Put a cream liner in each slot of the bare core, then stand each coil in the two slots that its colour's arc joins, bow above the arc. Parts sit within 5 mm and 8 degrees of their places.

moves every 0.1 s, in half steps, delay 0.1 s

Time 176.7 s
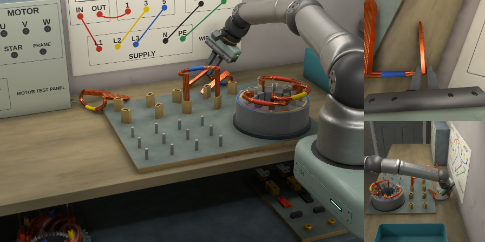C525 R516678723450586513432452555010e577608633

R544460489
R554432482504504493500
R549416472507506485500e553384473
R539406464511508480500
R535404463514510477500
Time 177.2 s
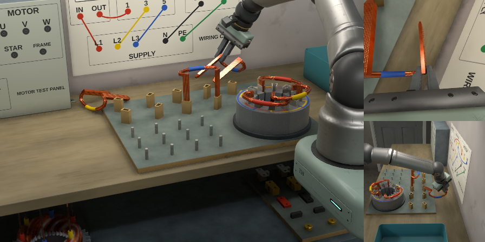C525 R528662718457588519430454555010e589588630

R534408454514510475500
R537414445514510475500
R543430432514510477500
R547446421514510477500
R549462413513510475500
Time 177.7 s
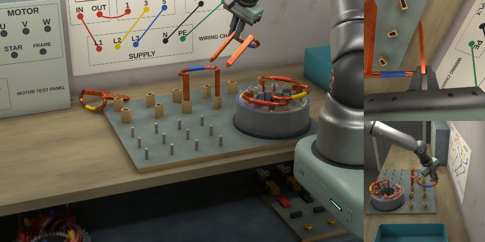C525 R538640703479591536426461556010e589553611

R549470409513510475500
R549472407514510475500
R551472407514510475500
R547474414512512470500
R544476424511514466500
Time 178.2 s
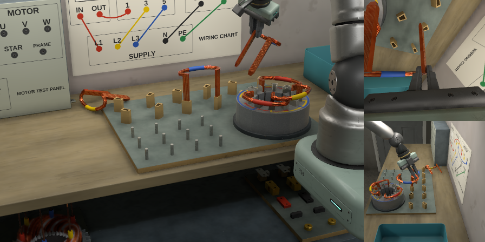C525 R552632678504587550424470558010e580531583

R543476428511514466500
R543476428511514466500
R543476428511514466500
R541476427512512464500
R539488431511512466500
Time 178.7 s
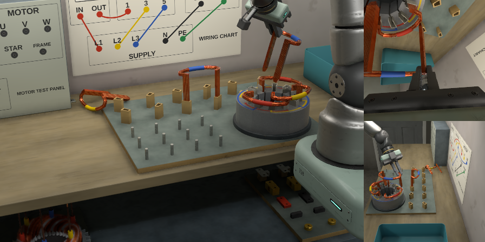C525 R564626658536574557425487565010e574524564

R535504438511514468500e492500499
R523524463509512471500
R510536489508508475500
R500528500
R500510500
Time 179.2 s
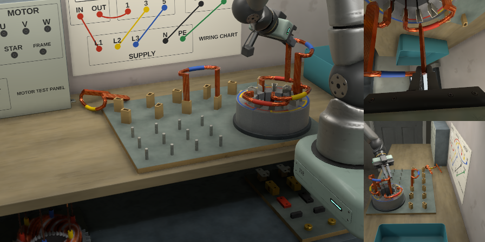C525 R571630647558556558430499571010e570525566

hold
R498500499499500497500
R498500499
hold
hold
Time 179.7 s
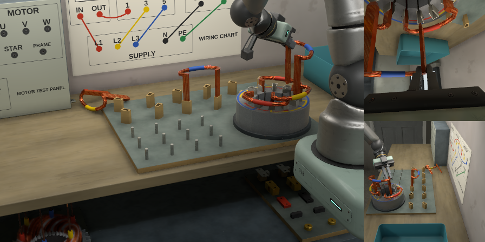C525 R571631647559556558430500571010e568526568

R497502501496502499500
R497508503493502496500
R496512505493502496500
R497516501
R499516496502500501500
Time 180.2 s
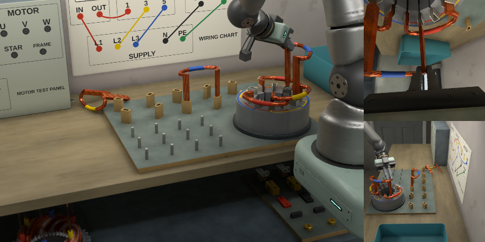C525 R570633647561557555431504572010e567527570

R500520494506498502500
R500522494504498501500
R502532494504500501500
R504544495
R503554497
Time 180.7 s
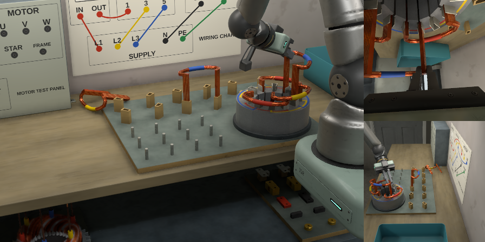C525 R570639646560555558430500572010e564529573

R501556496
R501552496497500501500
R501540498
R501530498
R501518498
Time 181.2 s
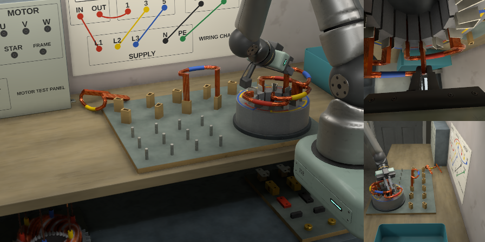C525 R571651646560556558430500572010e558536582

hold
hold
R501506498498502499510
R501506498498502499509
hold
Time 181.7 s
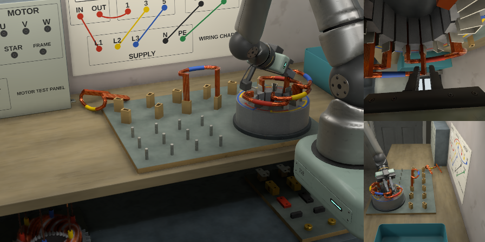C525 R571652646560556557431500572019e557536583

R500500500500500500500
R497490497
R492472491
R487454487e526474464
R483442486
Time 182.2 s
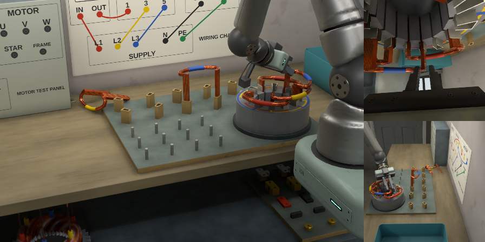C525 R569647645560556557431500572019e560533579

R485438487
R487446487
R492464491
R497484497
R498496499
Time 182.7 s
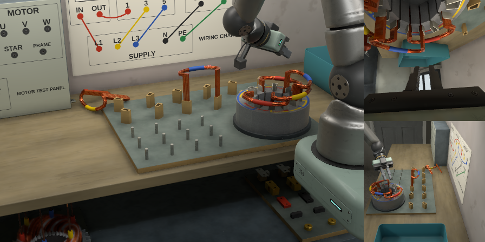C525 R566635642560556557431500572019e565528569

hold
hold
B504500500
B515500500
B531500499
B543501499
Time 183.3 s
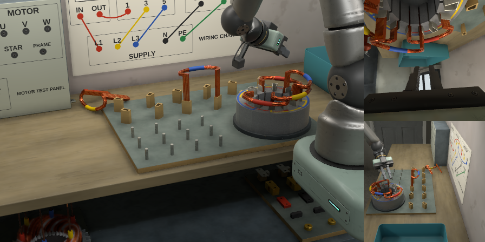C525 R564635641560556557431500572019e563528568

B548501499
B544501500
B532501500
B515500500
hold
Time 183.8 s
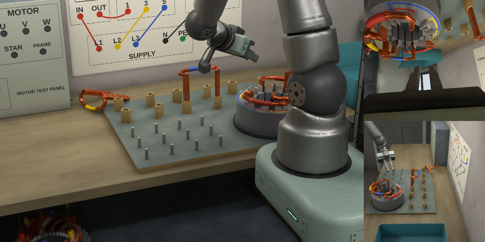C525 R542635633560556557431500572019e541528561

hold
hold
hold
hold
R469498511499500508504
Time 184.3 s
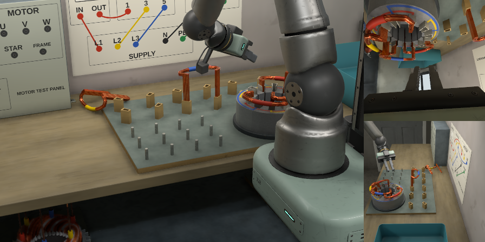C525 R542635634560556557431500572019e541528561

R438496524497500516500
R414506533498500520500
R404518536497500522500
R397528538496500524500
R397530538496500526500
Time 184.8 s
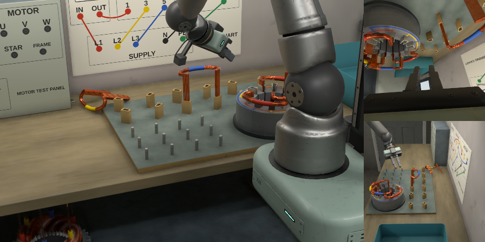C525 R525636640552565556432492573019e537530564

R398532536496498526500
R398532536498498527500e475532544
R398532536498500527500
R399532539496500526500
R397532538496498526500
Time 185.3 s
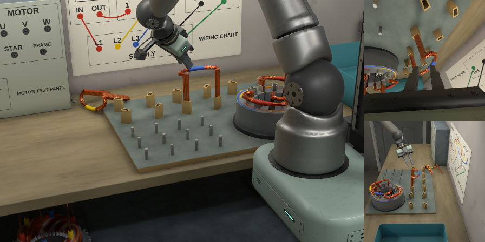C525 R494646651532579553436477573023e527541578

R398532536498500527500
R398532536498500525500
R395532538496498524500
R397530538496498526500
R397530538498500527500e474560540
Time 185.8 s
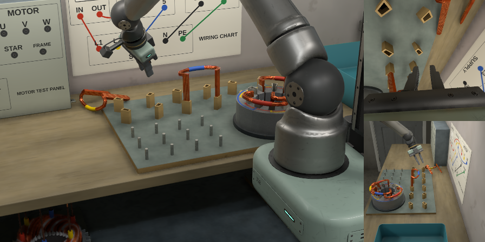C525 R468654660515585550442467574023e519552587

R398530536498500525500
R399532539496500524500
R399534539498498527500
R406538543498498525500
R424538539498500520500
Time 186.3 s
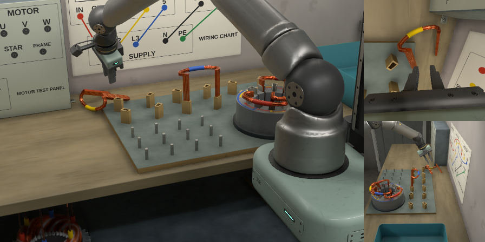C525 R440662671495588547451456576023e511571597

R445534533499500516500
R471518518
R492506506501498504500
hold
hold
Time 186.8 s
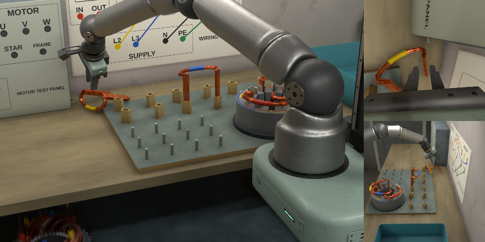C525 R428669677484587546456452576023e506586601

R495516509
R492532518503500499500
R493538521
R494532517502500501500
R494530517502500501500
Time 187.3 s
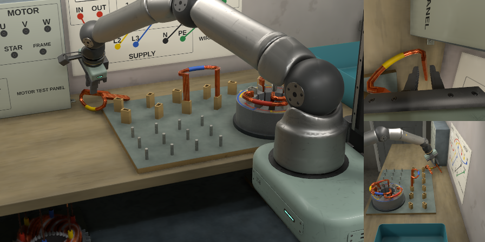C525 R427675681484587547456452576023e504593602

R495528515
R498516508
hold
hold
R500498500500500500477
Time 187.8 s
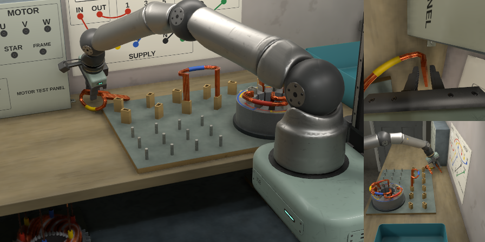C525 R426680683484587547456451575023e502600602

hold
R500500500
hold
R500494500
R500470500502504501500
R504440501501510503500
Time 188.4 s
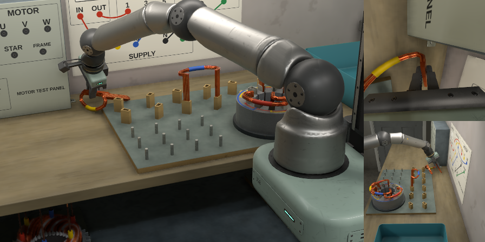C525 R426680683484587547456451575010e502599602

R513416498503518505500
R529412495503524505500e523422488
R559438488503524505500
R588472482503524505500
R603492481503526505500
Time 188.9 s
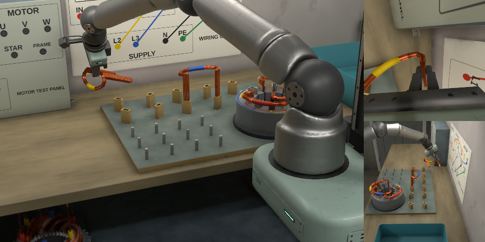C525 R433661682488584552472447580010e507581599

R604498479503526505500
R602508478503524505500
R595518478503524505500
R566544486503524505500
R536564493501522504500e473522498
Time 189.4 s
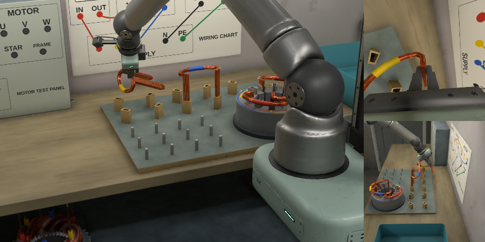C525 R462663677497582558497442581010e513561590

R514562496501516503500e475532507
R504540499e482524505
R500520500500502500500
hold
hold
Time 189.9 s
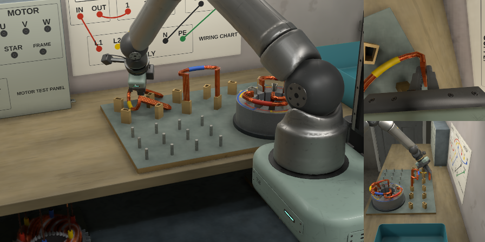C525 R465675676501581559506441581010e508566591

R501500498500500500514
hold
hold
R500500500
R501496498
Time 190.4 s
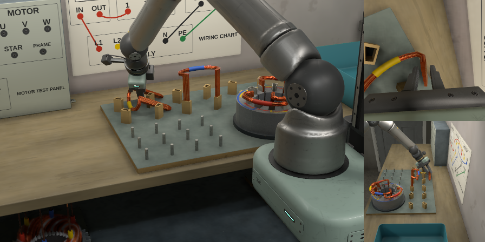C525 R465675676501581559506441581024e508566591

R500482487
R497468476499500497500
R494472481499506491500
R490490492499512485500
R484498499499516479500
